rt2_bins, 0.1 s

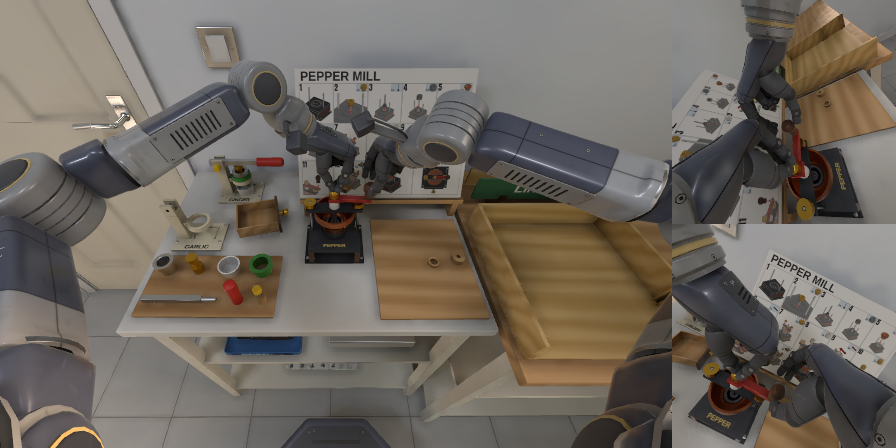R 549 -71 207, 5 27 -96, 100 2 6, 37, tips 15 21 124, 24 72 126, 7 73 126, -10 41 64, -22 40 57. L 550 1 199, 0 0 -100, -34 94 0, 0, tips 15 -40 124, 24 -48 125, 6 -49 125, -10 -41 62, -21 -40 57. Base. Head 0 49. Camera 110 0 579, 66 0 -75, 0 -100 0

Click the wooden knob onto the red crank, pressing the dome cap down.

0 128 123 133 125 125 127 160 128 128 128 128 128 128 128 128 128 128 128 128 128 128 129 128 129 133 128 128 131 255 128 128 128 128 128 128 128 128 128 128 128 128 128 128 128 128 128 128 128 128
